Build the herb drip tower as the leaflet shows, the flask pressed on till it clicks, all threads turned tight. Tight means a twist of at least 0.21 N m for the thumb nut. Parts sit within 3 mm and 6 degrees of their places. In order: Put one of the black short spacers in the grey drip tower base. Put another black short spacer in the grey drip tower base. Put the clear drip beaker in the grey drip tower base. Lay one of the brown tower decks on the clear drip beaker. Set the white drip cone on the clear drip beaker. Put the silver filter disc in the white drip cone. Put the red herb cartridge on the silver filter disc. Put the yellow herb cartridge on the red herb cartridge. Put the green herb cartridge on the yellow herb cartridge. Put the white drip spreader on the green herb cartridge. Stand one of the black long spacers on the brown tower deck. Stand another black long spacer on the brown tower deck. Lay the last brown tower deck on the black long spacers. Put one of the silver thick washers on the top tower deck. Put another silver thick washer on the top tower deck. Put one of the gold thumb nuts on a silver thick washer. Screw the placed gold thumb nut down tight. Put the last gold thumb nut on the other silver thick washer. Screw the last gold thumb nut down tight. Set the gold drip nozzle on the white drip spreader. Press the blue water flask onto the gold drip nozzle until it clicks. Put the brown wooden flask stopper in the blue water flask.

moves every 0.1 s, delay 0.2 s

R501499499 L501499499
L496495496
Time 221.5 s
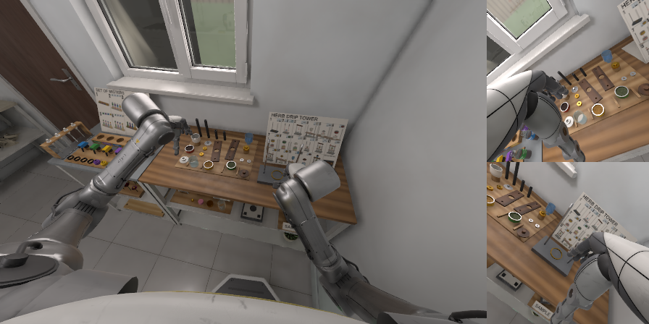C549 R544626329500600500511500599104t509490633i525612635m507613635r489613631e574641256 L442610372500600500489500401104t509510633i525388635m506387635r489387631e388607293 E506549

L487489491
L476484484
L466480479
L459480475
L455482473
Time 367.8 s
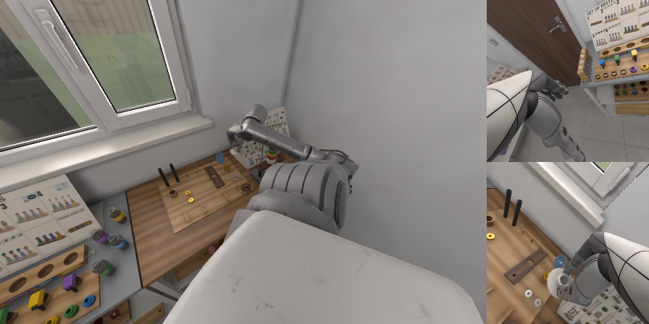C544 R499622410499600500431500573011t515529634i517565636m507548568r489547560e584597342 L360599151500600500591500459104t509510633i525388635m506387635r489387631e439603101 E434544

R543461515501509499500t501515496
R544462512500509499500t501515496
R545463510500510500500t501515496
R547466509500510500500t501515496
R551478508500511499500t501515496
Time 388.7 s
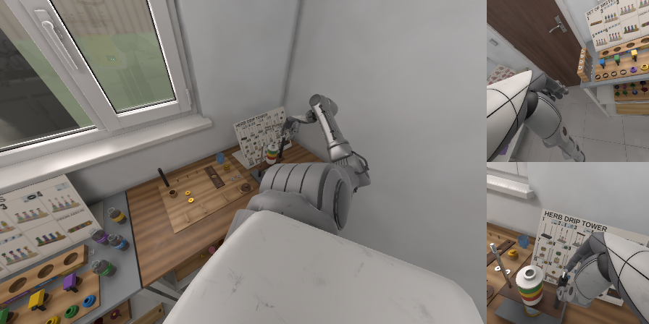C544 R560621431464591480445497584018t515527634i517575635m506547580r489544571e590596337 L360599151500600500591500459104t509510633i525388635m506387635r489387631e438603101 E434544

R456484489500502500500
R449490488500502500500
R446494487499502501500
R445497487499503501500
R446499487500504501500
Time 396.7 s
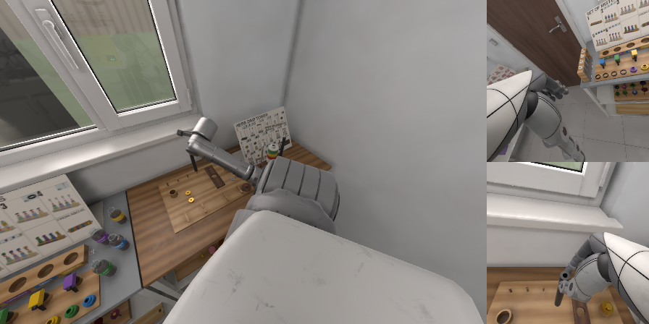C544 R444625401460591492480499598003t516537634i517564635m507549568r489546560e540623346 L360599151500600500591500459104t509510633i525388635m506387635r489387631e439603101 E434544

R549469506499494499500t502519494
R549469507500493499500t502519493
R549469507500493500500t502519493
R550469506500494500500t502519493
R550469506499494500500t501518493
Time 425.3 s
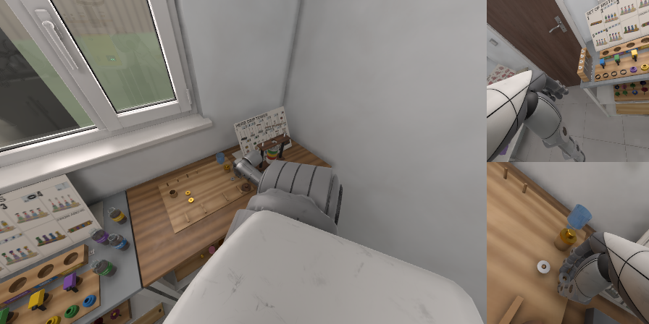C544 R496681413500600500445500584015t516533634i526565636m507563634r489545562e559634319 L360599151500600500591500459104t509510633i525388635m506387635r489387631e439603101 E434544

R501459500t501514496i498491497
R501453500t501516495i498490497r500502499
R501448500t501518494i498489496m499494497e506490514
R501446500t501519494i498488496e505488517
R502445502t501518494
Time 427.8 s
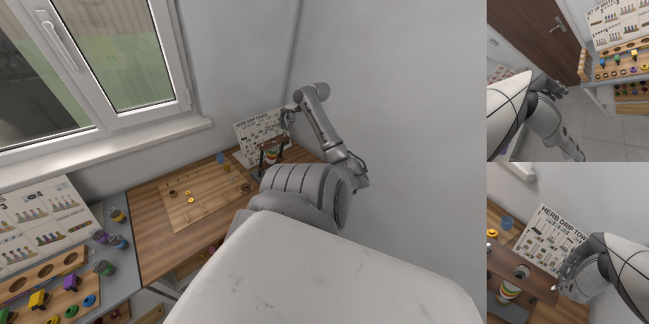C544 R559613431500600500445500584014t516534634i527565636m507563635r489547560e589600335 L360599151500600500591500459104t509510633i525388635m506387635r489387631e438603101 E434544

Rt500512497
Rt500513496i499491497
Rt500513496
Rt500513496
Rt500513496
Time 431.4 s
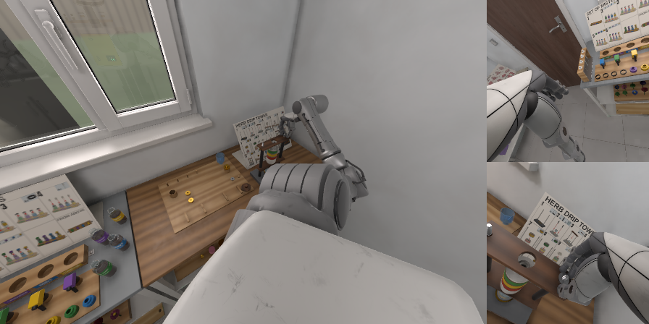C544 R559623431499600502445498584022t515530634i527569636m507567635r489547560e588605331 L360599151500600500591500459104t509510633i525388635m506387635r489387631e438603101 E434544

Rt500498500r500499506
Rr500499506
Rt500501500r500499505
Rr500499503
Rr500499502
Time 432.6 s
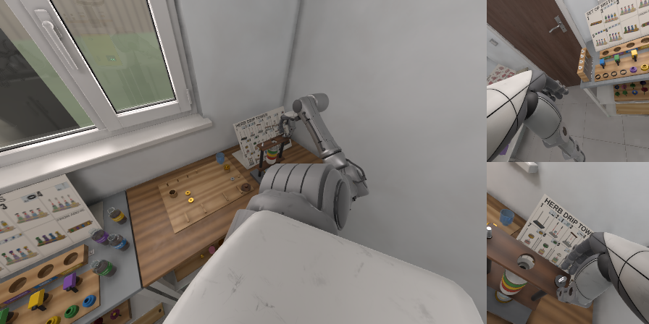C544 R559619431499600502445498584033t515526634i526575636m507575635r489543571e588603332 L360599151500600500591500459104t509510633i525388635m506387635r489387631e438603101 E434544

R459483493499497500500
R450497499499495500500
R448507507499493500500
R449514512500492500500
R450517513500492501500
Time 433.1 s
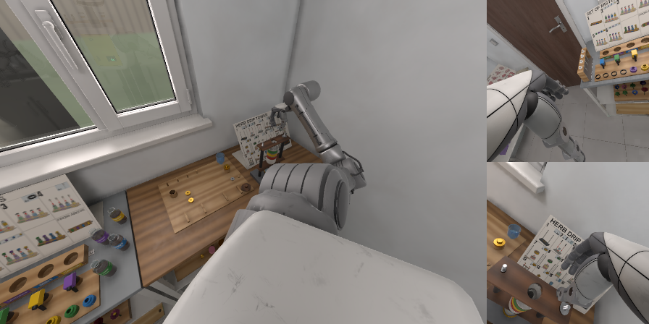C544 R541611429500600502441499580033t515526634i526575636m507575635r489543571e584601340 L360599151500600500591500459104t509510633i525388635m506387635r489387631e438603101 E434544

R451519506500492501500
R452519495500492500500
R453519483500492500500e481516501
R456517473500493501500
R460516467500494501500
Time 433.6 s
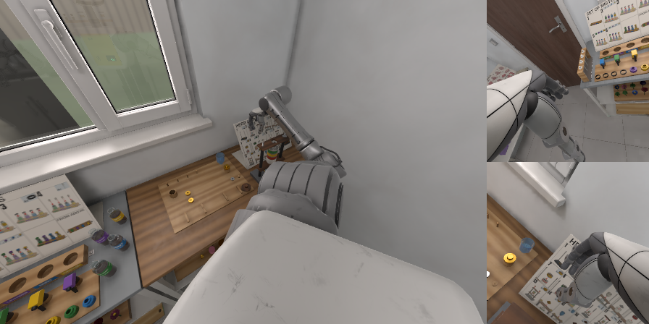C544 R515620432501600501430500571033t515526634i526576636m507575635r489543571e573605346 L360599151500600500591500459104t509510633i525388635m506387635r489387631e439603101 E434544

R464518463500495501500
R467524465500495501500
R472533469499495501500
R477541474499496500500
R483547480499497500500
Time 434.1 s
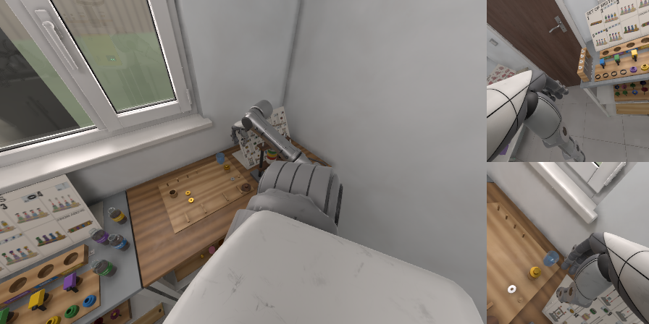C544 R495631415500600501423499564033t515526634i526576636m507575635r489543571e569616339 L360599151500600500591500459104t509510633i525388635m506387635r489387631e439603101 E434544

R488551485
R492553489500498501500
R495552492e490520479
R497549495e489518482
R499542497e491513486
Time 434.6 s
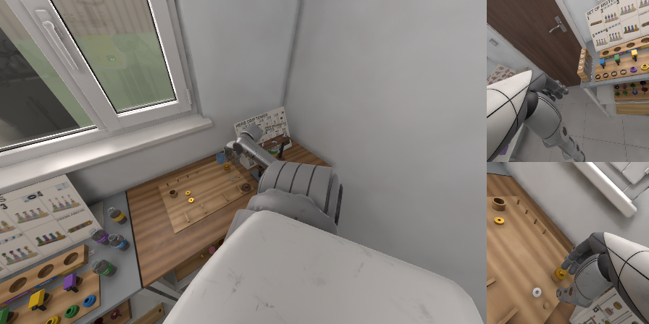C544 R487659407500600500420500560033t515526634i526576636m507575635r489543571e564626329 L360599151500600500591500459104t509510633i525388635m506387635r489387631e439603101 E434544

R500532499e494508491
R501519500e496505495
R501508499e497503497
R501501499
hold
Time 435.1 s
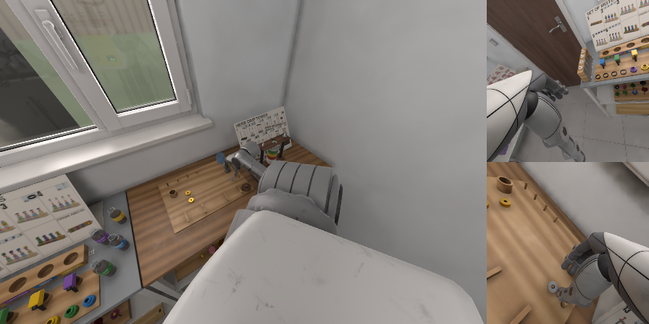C544 R487674406500600500420500560033t515526634i526576636m507575635r489543571e562630324 L360599151500600500591500459104t509510633i525388635m506387635r489387631e439603101 E434544

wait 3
R501499500
hold
hold
R501508500
R501517500
R501523500
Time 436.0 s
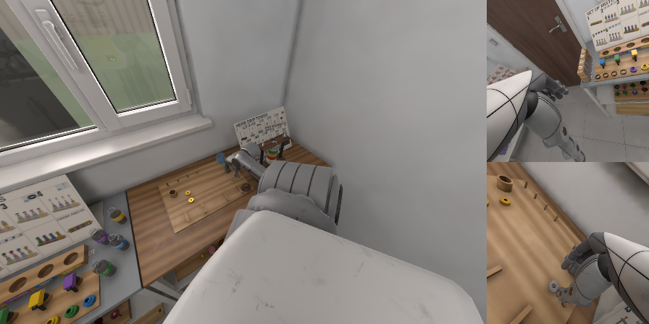C544 R487675406500600500420500560033t515526634i526576636m507575635r489543571e561630324 L360599151500600500591500459104t509510633i525388635m506387635r489387631e439603101 E434544

R501521500
R501518500
R501514500t500501500i500497499m500499500
R500509500t501504500i500493499m500495500
Rt501504500i500494500
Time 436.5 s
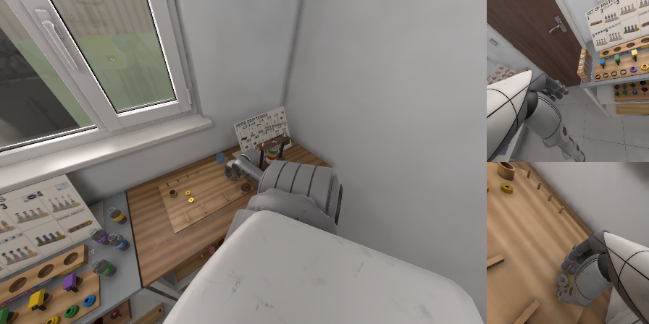C544 R487685406500600500420500560031t515527634i526574635m507574635r489543571e559632322 L360599151500600500591500459104t509510633i525388635m506387635r489387631e439603101 E434544

R501501499t501504500i500496500m500495500
Rt501504500i500496500m500495500
Ri500495500m500495500
Rt501504500m500495500
Rt500499500i499500500m500495500
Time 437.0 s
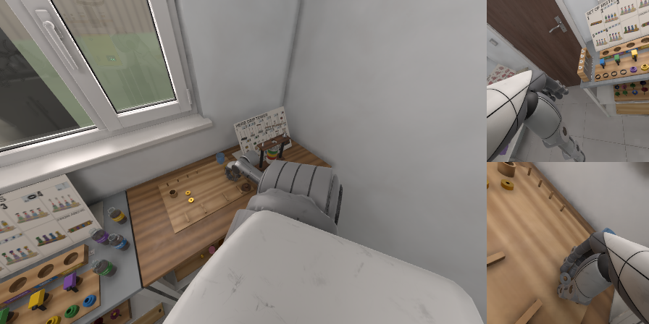C544 R487686406500600500420500560018t515531634i526566636m507566635r489543571e559632322 L360599151500600500591500459104t509510633i525388635m506387635r489387631e439603101 E434544

Rt500502500i500499500m500499500
Rt501509497i499495498m500497498r500500499
Rt502517495i499491497m499495497r500500497
Rt502521494i498490497m499492496
Rt502519494r500500497
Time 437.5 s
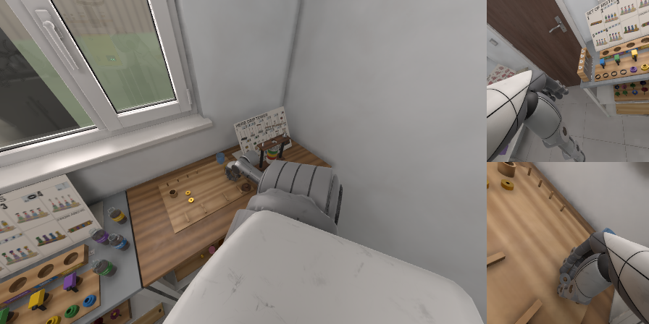C544 R487686406500600500420500560015t516533634i526565635m507564635r489543570e559632322 L360599151500600500591500459104t509510633i525388635m506387635r489387631e439603101 E434544

Rt501518494i498490497m500492496r500500497
Rt501518494r500500497
R501499501t501518494r500500497
R501492500t501518494r500501497
R501482500t501518494r500501497
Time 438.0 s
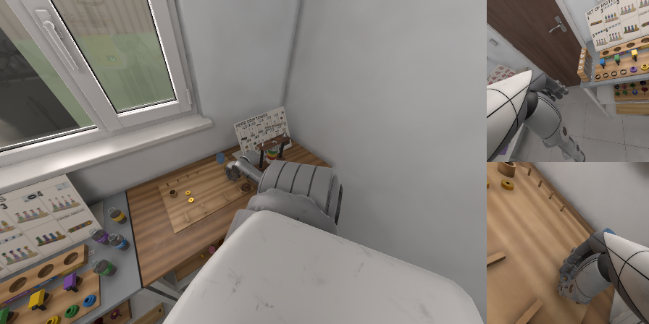C544 R487686406500600500420500560014t516534634i526565636m506564635r489543565e559632322 L360599151500600500591500459104t509510633i525388635m506387635r489387631e439603101 E434544

R501473500t501518494r500501497
R500466500t501518494r500501498
R500457500t501518494
R501449500500501500500t501518494r500502499e506490512
R503446500499502500500t501518494e506489513
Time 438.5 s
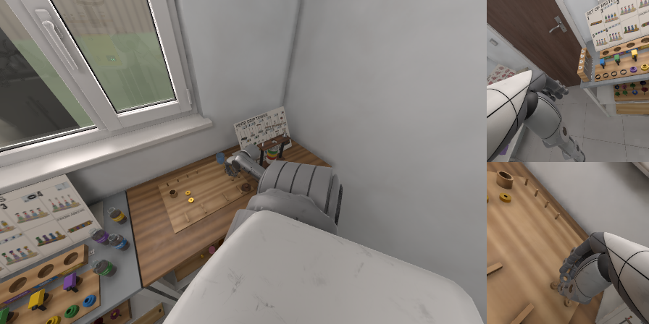C544 R487669406500600501420499560014t516534634i526565636m506564635r489545561e562629325 L360599151500600500591500459104t509510633i525388635m506387635r489387631e439603101 E434544

R507445501499503500500t501518494m500492497e508487515
R514446501499505500500t500518494e511486514
R521449502499506500500t500518494
R528452503500508500500t500518494i498489496
R533455503500509500500t500518494
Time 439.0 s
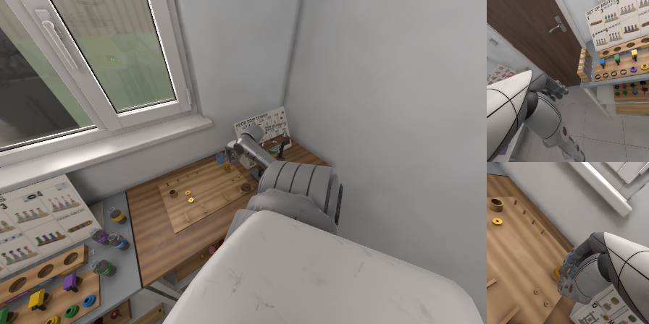C544 R492645407500600500424500566014t516534634i526565636m506564635r489547560e568623331 L360599151500600500591500459104t509510633i525388635m506387635r489387631e439603101 E434544

R536457503500510500500t500518494
R537458503499510500500t500518494
R538458504499510500500t500518494
R539460504499509499500t500518494
R540467504500508499500t500518494
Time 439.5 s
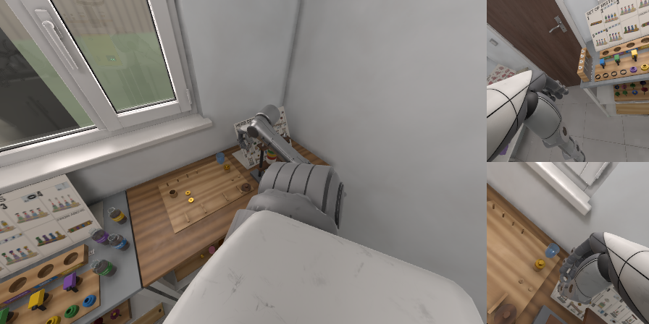C544 R509623409499600501437499577014t516534634i526565635m506564635r489547560e577615332 L360599151500600500591500459104t509510633i525388635m506387635r489387631e439603101 E434544

R540476504500507500500t500518494e514490496
R535488503500505500500t500518494
R526497502t500518494
R515501501t500517494
R506500500t500517494
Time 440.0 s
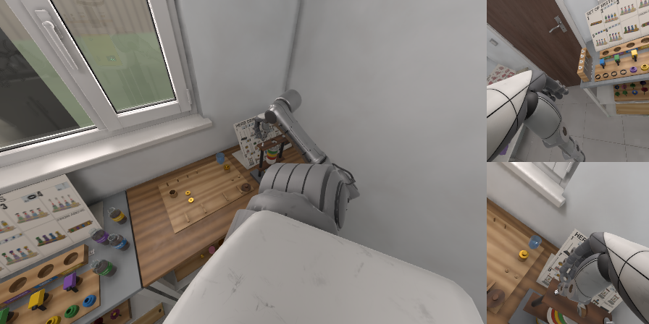C544 R527613410500600501445499583014t516534634i526565635m506564635r489547560e584610330 L360599151500600500591500459104t509510633i525388635m506387635r489387631e438603101 E434544

Rt500518494
Rt500518494
R501501500t500518494
R501508499501501500500t500518494
R501516499502501500500t499518494
R500517498502500500500t499518494
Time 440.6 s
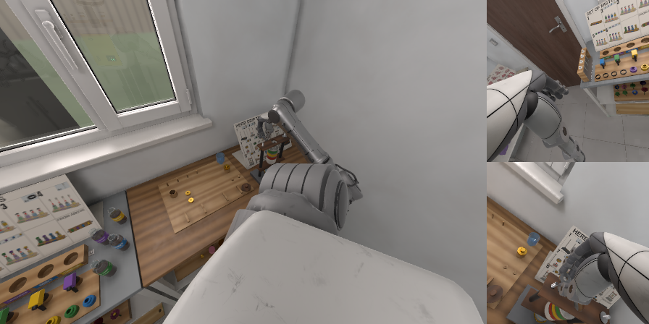C544 R528615410500600501445499584014t516534633i526564635m506564635r489547560e584611329 L360599151500600500591500459104t509510633i525388635m506387635r489387631e439603101 E434544

R501513499t499518494
R501509499t499518494
R501508499t499517494
Rt499517495
Rt499517495
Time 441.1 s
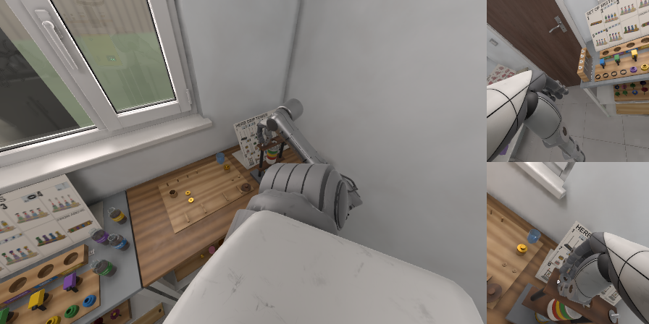C544 R528621410500600503445498583014t516534633i526564635m506564635r489547560e584614325 L360599151500600500591500459104t509510633i525388635m506387635r489387631e439603101 E434544

Rt499518494
Rt499518494
R501500500t499518494
R501503500t499518494
R501506499t499518494
R501505499t499518494
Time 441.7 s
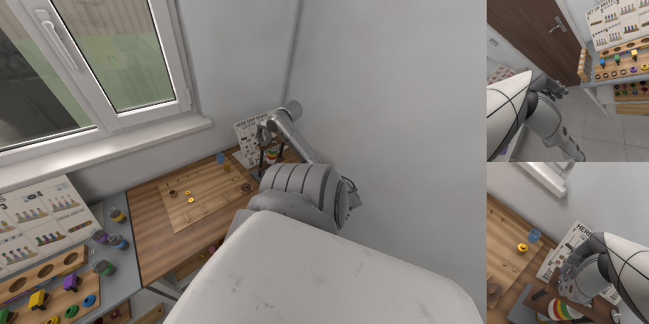C544 R528622410500600503445498583014t516534634i526564635m506563635r489547560e584614325 L360599151500600500591500459104t509510633i525388635m506387635r489387631e439603101 E434544

Rt499518494
Rt499518494
Rt499518494
Rt499513496i498492497m500494497
Rt500505499i499497499m500498499
Rt500499500i500501500m500501500
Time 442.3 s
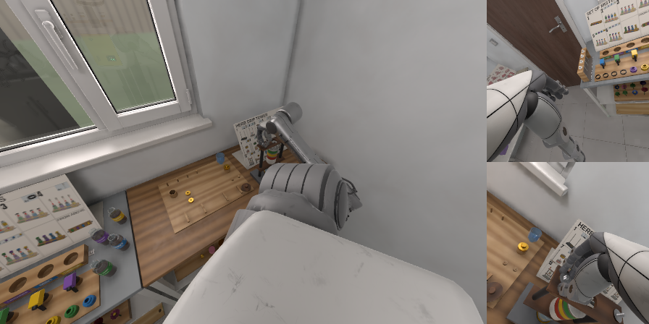C544 R528623410500600503445498583014t516533634i526564635m506563635r489547560e583615324 L360599151500600500591500459104t509510633i525388635m506387635r489387631e439603101 E434544

hold
Ri500501500m500501500
Rt500499500
Rt500497500i500503500m500503500
Rt499493500i500509500m500509500r500499503
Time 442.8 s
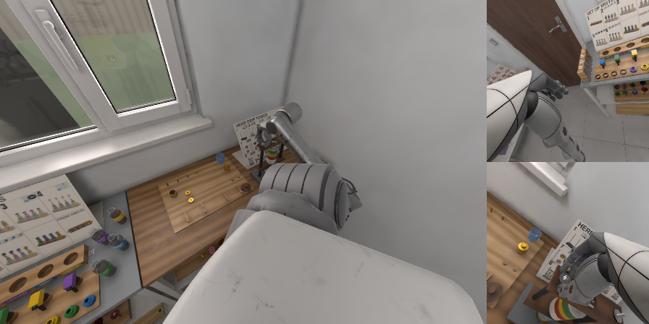C544 R528623410500600503445498583019t515531634i526567636m506566635r489547560e583615324 L360599151500600500591500459104t509510633i525388635m506387635r489387631e439603101 E434544

Rm500510500r500499506
Rt500497500m500506500r500499506
Rt500501500i500501500r500499506
Rr500498504
Rr500498503
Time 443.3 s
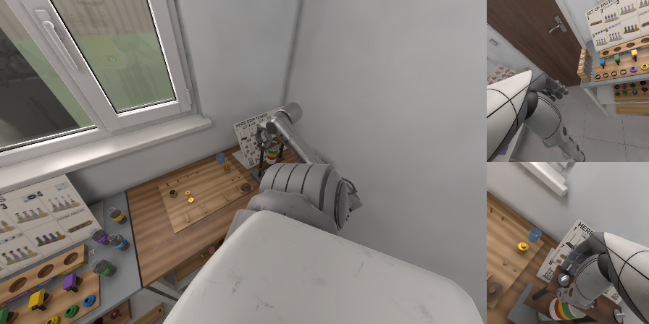C544 R528623410500600503445498583034t514525634i526575636m507575635r489545568e583615324 L360599151500600500591500459104t509510633i525388635m506387635r489387631e439603101 E434544

Rr500499502
R501497500
R501489500
R499480499t500498500i500502500m500502500
R488478496500499500500t499496500i500503500m500503500
R476484492500498500500
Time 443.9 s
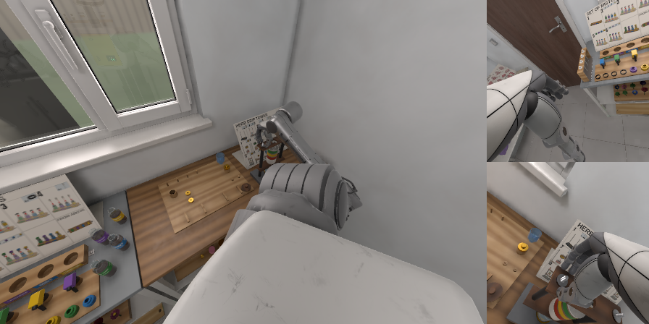C544 R528619410500600503445498584033t515526634i526576636m507576635r489543571e584613326 L360599151500600500591500459104t509510633i525388635m506387635r489387631e439603101 E434544

R463499488500497500500
R456513486500495500500
R454522486499493500500
R454524486499491500500e478516503
R454526486500489501500
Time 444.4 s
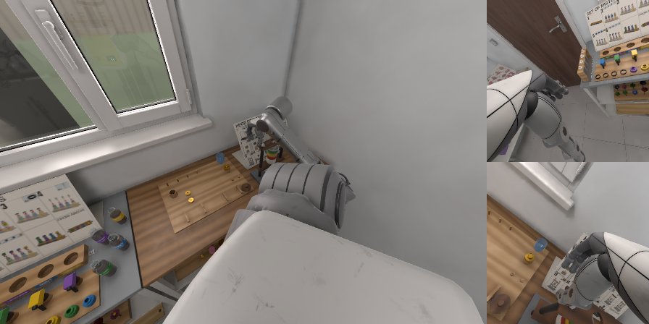C544 R509621405500600502439498579039t514523634i526578636m507578635r489543571e578615331 L360599151500600500591500459104t509510633i525388635m506387635r489387631e439603101 E434544

R455526486500487501500
R455527486499487501500
R455527486499486500500
R455527486500486500500
R455527486500486501500
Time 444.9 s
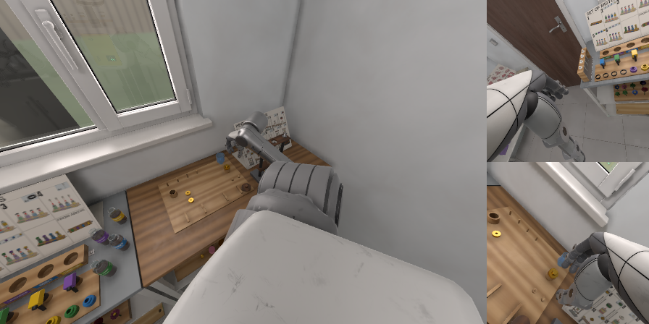C544 R488633399500600501425499567039t514523634i526578636m507578635r489543571e567622333 L360599151500600500591500459104t509510633i525388635m506387635r489387631e439603101 E434544

R456527486499487501500
R456527486499487501500
R456527486500488501500
R456527487500488501500
R456528487500490501500
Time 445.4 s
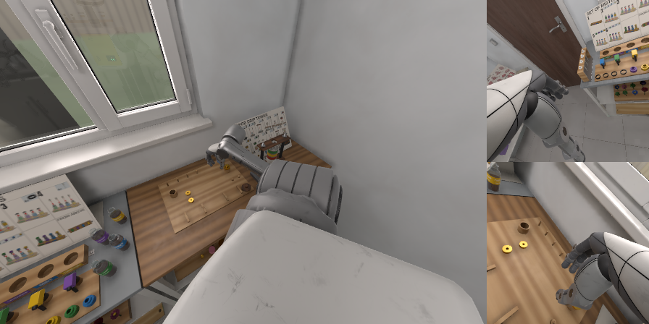C544 R462649391500600500411500545039t514523634i526578636m507578635r489543571e554626336 L360599151500600500591500459104t509510633i525388635m506387635r489387631e439603101 E434544

R456528487500492501500e465512499
R456529486500493501500e463513496
R457529487500494500500
R460528488500496500500
R464526489500498501500
